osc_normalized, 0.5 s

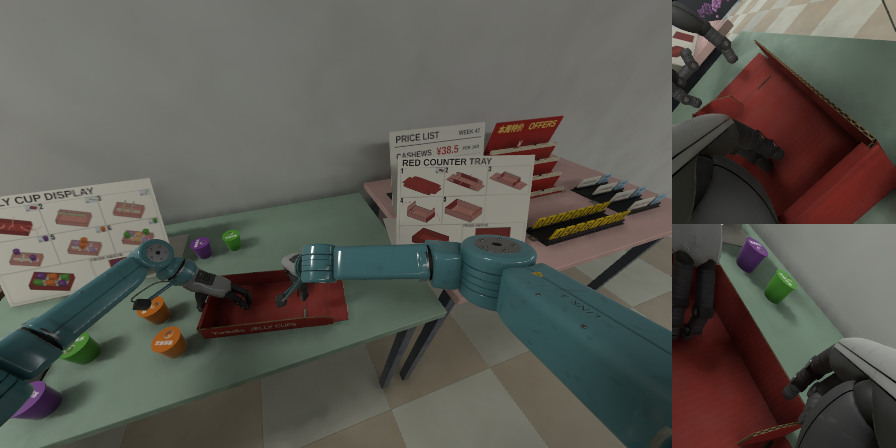R 515 65 876, 5 3 -100, 88 47 6, 47, tips 16 5 123, 15 89 124, 6 44 74. L 504 267 819, 1 3 -100, -2 100 3, 96, tips 16 13 123, 21 -106 124, 4 -107 125. Base. Camera 147 -8 1386, 77 -7 -64, -9 -100 0

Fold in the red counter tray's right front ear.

[-0.442, -0.162, 0.057, 0.128, -0.178, 0.453, 0.03, 0.000, 0.000, 0.000, 0.000, 0.000, 0.000, 0.000, 0.000, 0.000, 0.000, 0.000, 0.000, 0.000, 0.000, 0.000, -1.00, 0.000, 0.000, 0.000, 0.000, 0.000, 0.000, 0.000, 0.000, 0.000, 0.000, 0.000, 0.000]
